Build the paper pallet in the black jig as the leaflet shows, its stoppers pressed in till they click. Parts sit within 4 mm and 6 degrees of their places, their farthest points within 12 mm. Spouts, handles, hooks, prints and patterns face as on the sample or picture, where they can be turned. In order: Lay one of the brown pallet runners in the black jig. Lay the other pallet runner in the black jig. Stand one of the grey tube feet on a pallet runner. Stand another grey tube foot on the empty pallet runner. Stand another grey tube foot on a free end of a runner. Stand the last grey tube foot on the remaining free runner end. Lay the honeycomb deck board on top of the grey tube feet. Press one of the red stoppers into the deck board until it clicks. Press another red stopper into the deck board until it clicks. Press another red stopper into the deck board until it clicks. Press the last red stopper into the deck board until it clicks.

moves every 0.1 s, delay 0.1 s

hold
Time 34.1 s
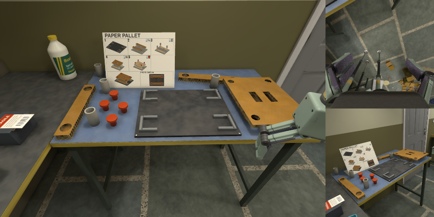C540 R566574295500600500593500463120e579543210 E521540

Re504506503
Re511515508
Re515522512
Re512518511
hold
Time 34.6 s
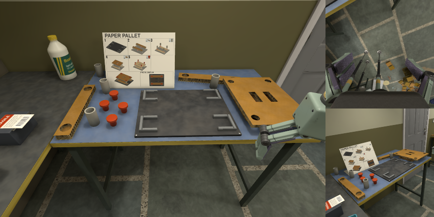C540 R566574295500600500593500463120e584550214 E521540

hold
B501500501
B508500509
B520499524
B534499541
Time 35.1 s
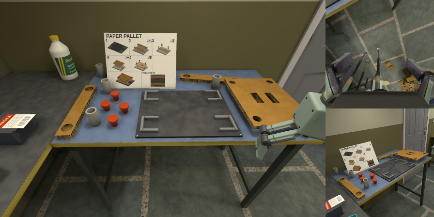C540 R566574295500600500593500463120e584550213 E521540

B545500555
B552500563
B558500569
B559500570
B556501567
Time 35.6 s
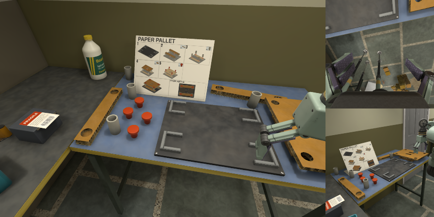C540 R566574295500600500593500463120e584550214 E521540

B547501558
B537500546
B526499532
B513499516
hold
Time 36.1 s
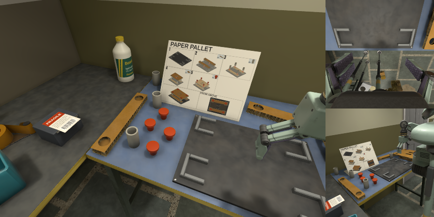C540 R566574294500600499593500463120e584549213 E522540

hold
hold
hold
hold
hold
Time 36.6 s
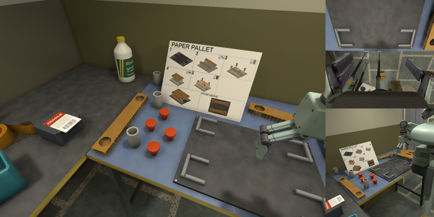C540 R566574295500600500593500463120e584550214 E521540

E494502
E474511
E446522
E424531
E421532
E441524
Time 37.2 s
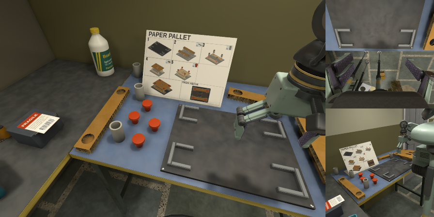C545 R551572308500600500599500483120e585548233 E509545

hold
hold
hold
hold
hold
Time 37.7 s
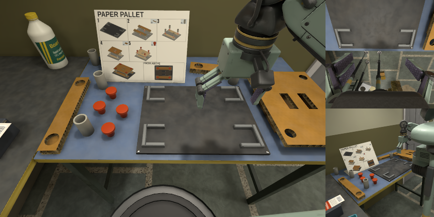C549 R538571316500600500600500499120e583547248 E500549

hold
R489502503500500500460e496490502
R476504507e493483509
R461506511e490479521
R454507514e491487535
R449509515e490491544
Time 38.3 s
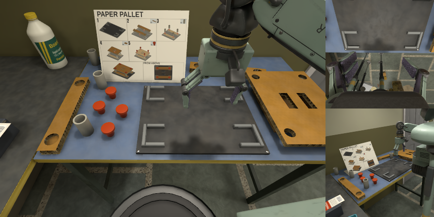C549 R526573320500600500600500499103e581541252 E500549

R448510515e489499552
R446510515e485497553
R447511515e479491547
R448511515e476494548
R448511515500499501500e474502552
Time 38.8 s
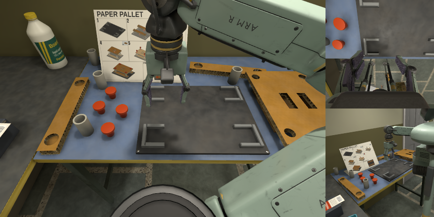C549 R496579329501600500600499499080e571536282 E500549

R448512516e471509555
R447513516e467510553
R448513515e464507547
R448513515e462512546
R448513515e459512542
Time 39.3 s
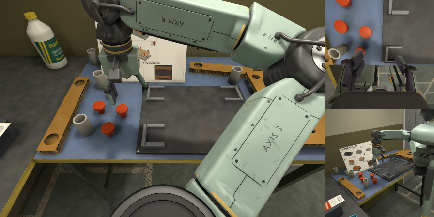C549 R469585337501600499600499500080e553540309 E500549

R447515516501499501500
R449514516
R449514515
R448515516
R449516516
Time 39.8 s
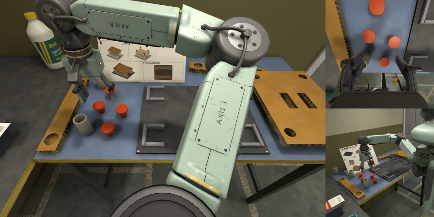C549 R442593345500600499600500501080e529542325 E500549

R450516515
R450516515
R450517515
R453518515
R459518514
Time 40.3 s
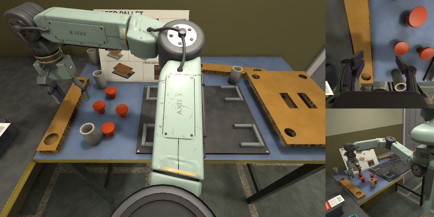C549 R416601352500600499600500501080e503547333 E500549

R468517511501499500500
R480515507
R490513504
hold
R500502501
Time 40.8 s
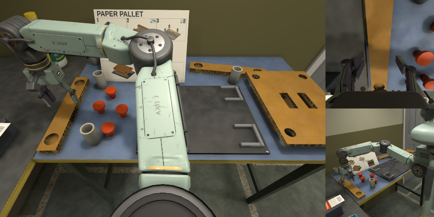C549 R406608355501600500600499502080e493552334 E500549

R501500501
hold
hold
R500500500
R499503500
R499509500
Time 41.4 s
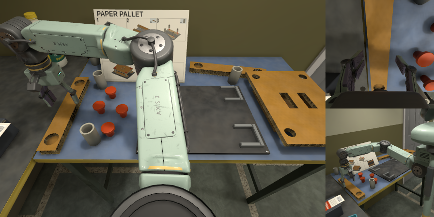C549 R406608355500600500600500502080e494552334 E500549

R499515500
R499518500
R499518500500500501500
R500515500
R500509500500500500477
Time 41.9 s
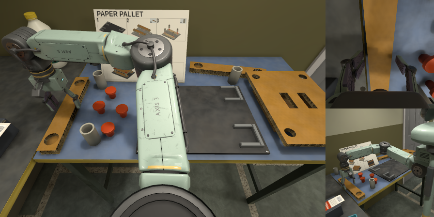C549 R406616355500600500600500502080e494556335 E500549

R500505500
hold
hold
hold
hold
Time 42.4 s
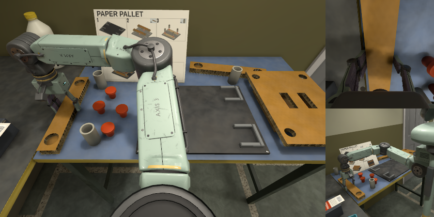C549 R406618356500600500600500502060e494556335 E500549

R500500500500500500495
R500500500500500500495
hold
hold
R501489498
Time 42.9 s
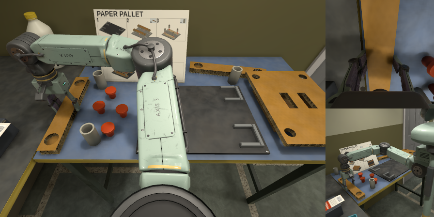C549 R406618356500600500600500502059e494556335 E500549

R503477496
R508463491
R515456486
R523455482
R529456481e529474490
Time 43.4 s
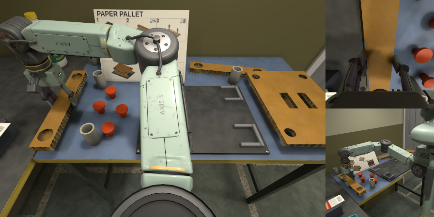C549 R410602351500600501600500502059e500547333 E500549

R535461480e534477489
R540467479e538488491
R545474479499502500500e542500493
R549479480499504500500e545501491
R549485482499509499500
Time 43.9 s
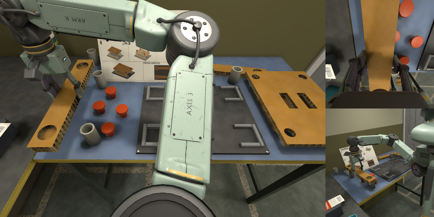C549 R430585340499600501600501500059e521541327 E500549

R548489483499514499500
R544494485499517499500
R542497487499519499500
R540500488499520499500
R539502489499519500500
